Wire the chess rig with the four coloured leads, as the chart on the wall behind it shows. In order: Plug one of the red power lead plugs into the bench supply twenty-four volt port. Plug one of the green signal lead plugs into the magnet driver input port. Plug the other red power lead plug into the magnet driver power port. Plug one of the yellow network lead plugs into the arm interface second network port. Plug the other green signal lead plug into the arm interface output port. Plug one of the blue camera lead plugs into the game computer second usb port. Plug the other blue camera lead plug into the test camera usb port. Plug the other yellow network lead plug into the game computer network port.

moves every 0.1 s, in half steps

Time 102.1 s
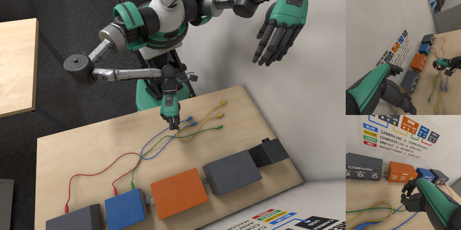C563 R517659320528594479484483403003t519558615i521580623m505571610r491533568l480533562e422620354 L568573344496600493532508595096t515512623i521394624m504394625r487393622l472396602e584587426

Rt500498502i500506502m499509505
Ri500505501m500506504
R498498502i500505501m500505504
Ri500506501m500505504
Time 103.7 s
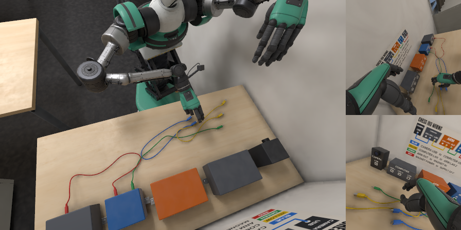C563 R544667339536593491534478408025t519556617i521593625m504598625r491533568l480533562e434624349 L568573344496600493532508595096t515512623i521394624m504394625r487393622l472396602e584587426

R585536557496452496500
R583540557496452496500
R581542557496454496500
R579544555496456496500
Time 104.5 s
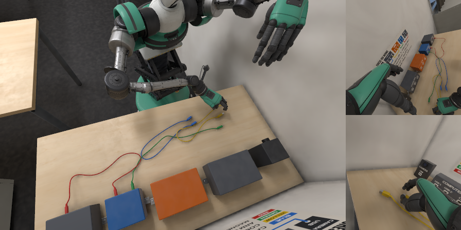C563 R574683361539592510578473444025t519556617i521593625m504599625r491533568l480533562e455631346 L568573344496600493532508595096t515512623i521394624m504394625r487393622l472396602e584587426

R516510510
R504500502500498498500
hold
hold
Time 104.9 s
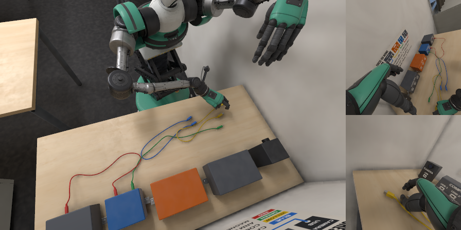C563 R576684362539591511580472447025t519556617i521593625m504599625r491533568l480533562e457631346 L568573344496600493532508595096t515512623i521394624m504394625r487393622l472396602e584587426

hold
hold
R506504510
R514512520
R519522530
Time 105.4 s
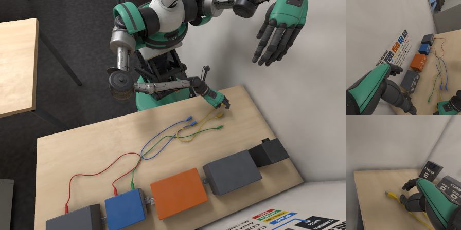C563 R577685364539591511580472447025t519556617i521593625m504599625r491533568l480533562e458632347 L568573344496600493532508595096t515512623i521394624m504394625r487393622l472396602e584587426

R521530534
R516532526
R508528514
R502516504
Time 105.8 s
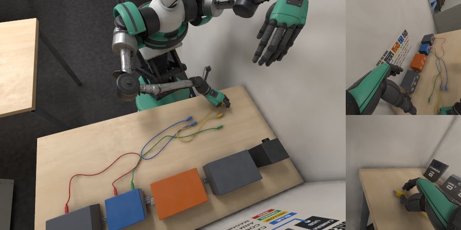C563 R581691369539591511580472447025t519556617i521593625m504599625r491533568l480533562e463637348 L569573344496600493532508595096t515512623i521394624m504394625r487393622l472396602e584587426

hold
R500500500
hold
R500500500500500502500
hold
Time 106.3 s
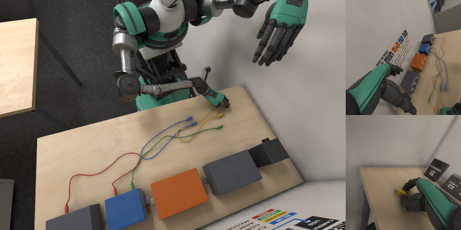C563 R581692369539592511580473447025t519556617i521593625m504599625r491533568l480533562e463638348 L568573344496600493532508595096t515512623i521394624m504394625r487393622l472396602e584587426

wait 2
R500500500
R504504498
R506508498
R506510496
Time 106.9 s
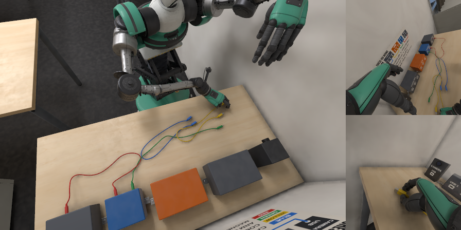C563 R581693369538592511580473447025t519556617i521593625m504599625r491533568l480533562e464638348 L568573344496600493532508595096t515512623i521394624m504394625r487393622l472396602e584587426

R504512496
R500498500t499497501
Rt498497501m499499501
Rt498496500
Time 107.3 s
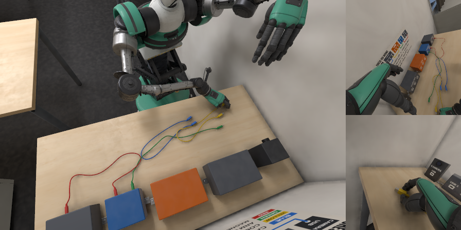C563 R582693368539592511580473447025t519556617i521593625m504599625r491533568l480533562e464638348 L568573344496600493532508595096t515512623i521394624m504394625r487393622l472396602e584587426

Rt499498500
Rt499500499
R500500500t500501501
R502498498m500501500
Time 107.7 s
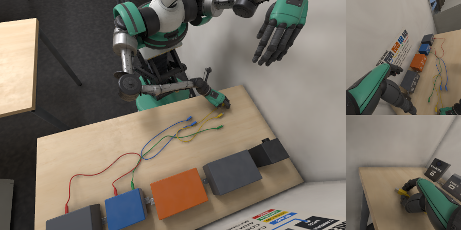C563 R582693368539592511580473447026t518555616i521593625m504598626r491533568l480533562e464638348 L568573344496600493532508595096t515512623i521394624m504394625r487393622l472396602e584587426

R502496498t501501501
hold
R500496500m500500499
Rm500499500
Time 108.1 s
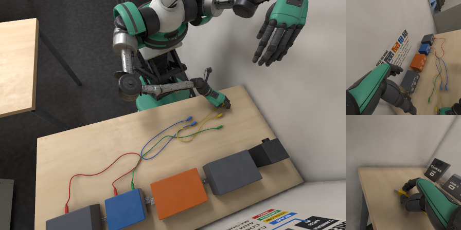C563 R582693368538592511580473447025t519556617i521593625m504599625r491533568l480533562e464638348 L568573344496600493532508595096t515512623i521394624m504394625r487393622l472396602e584587426

hold
hold
R498500500
R496500502
hold
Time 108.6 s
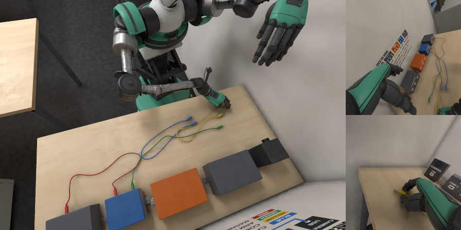C563 R582692368538592511580473447025t519556617i521593625m504598625r491533568l480533562e464638348 L568573344496600493532508594096t515512623i521394624m504394625r487393622l472396602e584587426

hold
hold
Ri500485500
Ri501485501
R500498500i501486501
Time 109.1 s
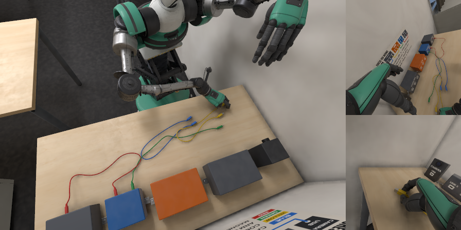C563 R581692368538592511580473447021t519556617i521586626m504598625r491533568l480533562e464638348 L568573344496600493532508595096t515512623i521394624m504394625r487393622l472396602e584587426

Ri501489501
Ri500489501
Ri500489500
Rt500502498i499487499
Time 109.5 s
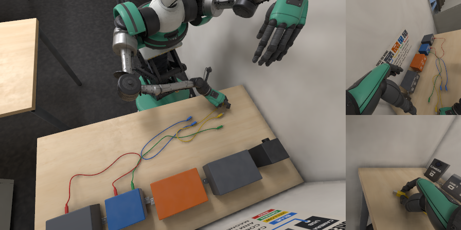C563 R582692368539592511580473447018t518555618i522576627m504598625r491533568l480533562e464638348 L568573344496600493532508595096t515512623i521394624m504394625r487393622l472396602e584587426

Rt501505496
Rt501507495
Rt502510493
hold
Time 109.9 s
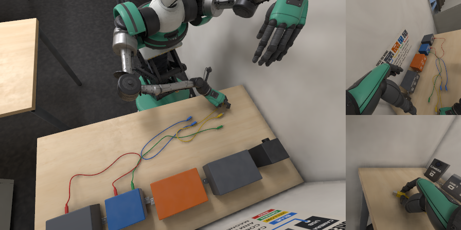C563 R582692368539592511580473447017t518555617i522574628m504598625r491533568l480533562e464638348 L568573344496600493532508595096t515512623i521394624m504394625r487393622l472396602e584587426

hold
hold
R500490500
R500480500
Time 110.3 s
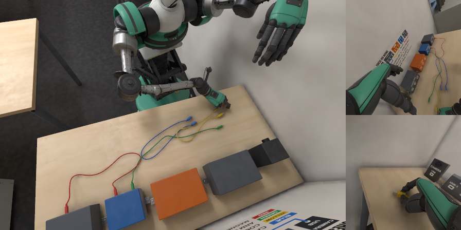C563 R581692368538592511580473447016t518555616i522574628m504598626r491533568l480533562e464637348 L568573344496600493532508595096t515512623i521394624m504394625r487393622l472396602e584587426

R500480500
hold
hold
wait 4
R502498500
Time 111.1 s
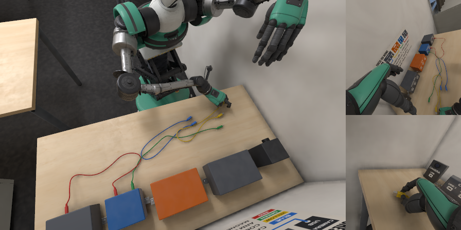C563 R581690368538592511580473447016t518555616i522574628m504598626r491533568l480533562e464636348 L568573344496600493532508595096t515512623i521394624m504394625r487393622l472396602e584587426

hold
hold
hold
Rt502501502m500485500
Rt503502503m500483500
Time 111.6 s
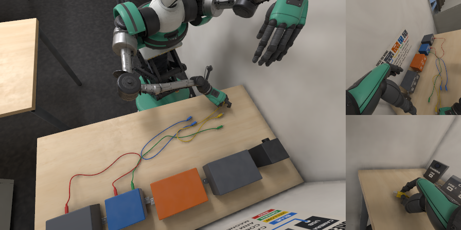C563 R582689368538592511580473447016t518555617i522574628m504596626r491533568l480533562e464636348 L568573344496600493532508595096t515512623i521394624m504394625r487393622l472396602e584587426

Rt504504502m500484500
Rt504508498m500486500
Rt504513494
Rt502512492
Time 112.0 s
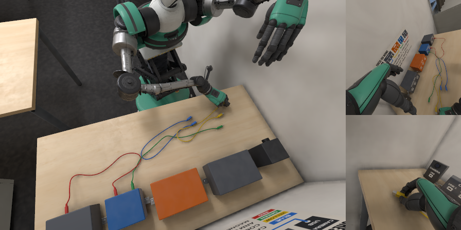C563 R582689368538592511580473447007t519553621i522574628m504575626r491533568l480533562e464636348 L568573344496600493532508595096t515512623i521394624m504394625r487393622l472396602e584587426

Rt500508494
hold
hold
hold
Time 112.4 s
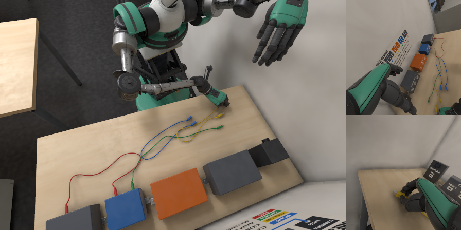C563 R582689368538592511580473447006t518554619i522574628m504574626r491533568l480533562e464636348 L568573344496600493532508595096t515512623i521394624m504394625r487393622l472396602e584587426

R498474498
R494446490502506504500
R483430462508522512500
R469436433514538522500
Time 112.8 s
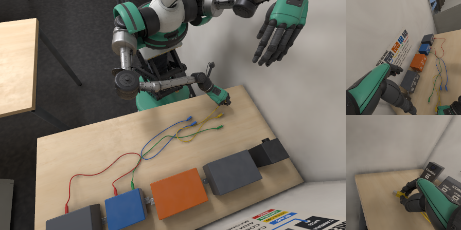C563 R580681365536593511578477442006t518554619i522574628m504574626r491533568l480533562e463630347 L568573344496600493532508595096t515512623i521394624m504394625r487393622l472396602e584587426

R459446411520548528500
R456454407521552530500
R452464407525554530500
R449468411528554528500
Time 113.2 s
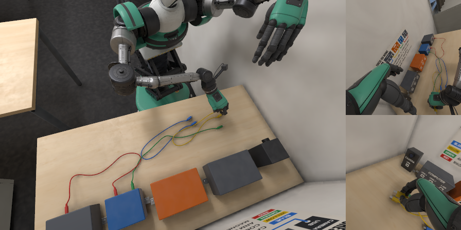C563 R571672347522596515555501416006t518554619i522574628m504574626r491533568l480533562e462621346 L568573344496600493532508595096t515512623i521394624m504394625r487393622l472396602e584587426

R447474413532554525500
R445478417532554521500
R443484419534554519500
R441486423536552515500
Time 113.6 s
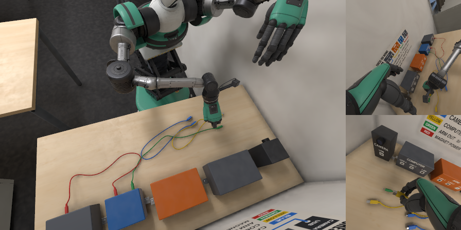C563 R560668331516594530519527406006t518554619i522574628m504574626r491533568l480533562e461618346 L568573344496600493532508595096t515512623i521394624m504394625r487393622l472396602e584587426

R439490427536552511500
R437496431536552507500
R435500435538552503500
R433504437538554497500e476504498
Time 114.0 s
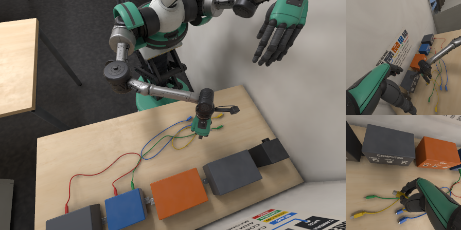C563 R548666317526585546483551416006t518554619i522574628m504574626r491533568l480533562e459619346 L568573344496600493532508595096t515512623i521394624m504394625r487393622l472396602e584587426

R433508441536554493500
R431510445534552491500
R429514451534552487500
R427518453534552485500
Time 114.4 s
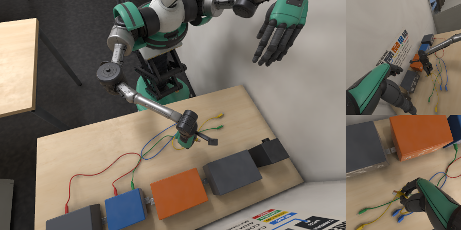C563 R535668306550569552461571442006t518554619i522574628m504574626r491533568l480533562e451622346 L568573344496600493532508595096t515512623i521394624m504394625r487393622l472396602e584587426

R425522459532552481500
R425526463528552476500
R425528469526552472500
R424530473524552470500
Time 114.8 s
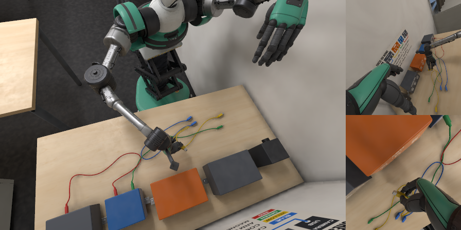C563 R523671299574552543457585471006t518554619i522574628m504574626r491533568l480533562e437627348 L568573344496600493532508595096t515512623i521394624m504394625r487393622l472396602e584587426

R426532477520550470500
R430532483516546472500
R442528487512538476500
R456522491508530482500
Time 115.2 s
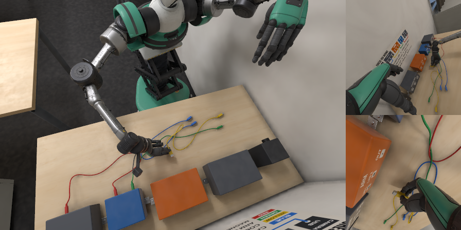C563 R508678293594529518471596498006t518554619i522574628m504574626r491533568l480533562e421631355 L568573344496600493532508594096t515512623i521394624m504394625r487393622l472396602e584587426

R476512496504516490500
R492504500502506496500
hold
hold
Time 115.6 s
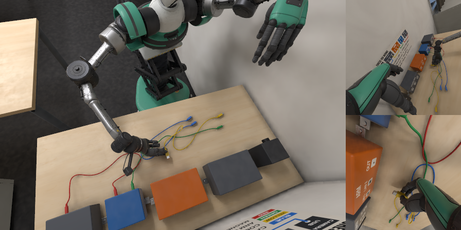C563 R505679292597524511476597502006t518554619i522574628m504574626r491533568l480533562e417632357 L568573344496600493532508595096t515512623i521394624m504394625r487393622l472396602e584587426

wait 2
R500500502 B501500499
R504500506500498500500 B503500498
R506500512 B506499496
R508500518500496500500 B509499493
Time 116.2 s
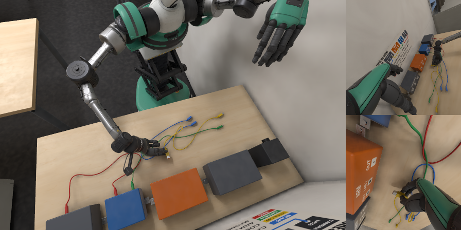C563 R505679292596524511476597502006t518554619i522574628m504574626r491533568l480533562e417632356 L568573343496600493532508594096t515512623i521394624m504394625r487393622l472396602e584587424

R508500522 B512499491
R512500526500496500500 B514499490
R514500528500496500500 B515498489
R512500528500494500500 B515499489
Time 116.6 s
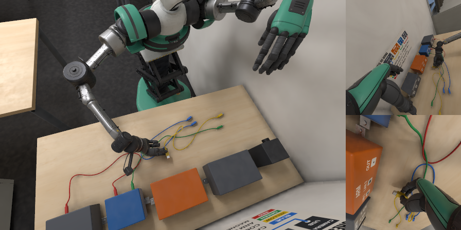C563 R505679292596524511476597502006t518554619i522574628m504574626r491533568l480533562e414631355 L567573335496600493535508593096t515512623i521394624m504394625r487393622l472396602e585587417

R510498526 B514499490
R510498522500496500500 B512499491
R508498518 B509499493
R504500512 B506500495
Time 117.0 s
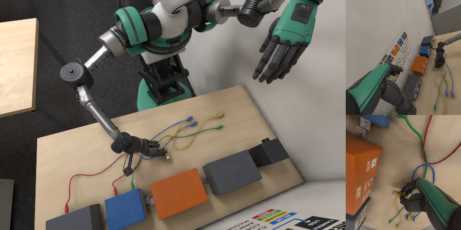C563 R505679292596524511476597502006t518554619i522574628m504574626r491533568l480533562e413631354 L566573329496600493537508592096t515512623i521394624m504394625r487393622l472396602e586587410

R502498508
hold
R500498502
hold
